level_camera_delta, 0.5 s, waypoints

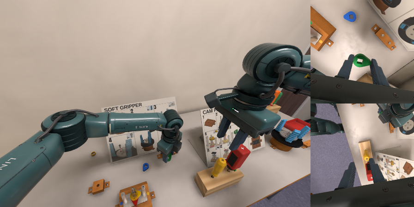R 204 253 214, -1 100 1, -30 -1 95, 34. L 60 465 304, 0 100 1, 66 -1 75, 40. Base. Head -8 32. Camera 591, 0 53 85, 100 0 0

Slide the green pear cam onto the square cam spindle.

R501500500500500500500 L430448440500432500492 E500501
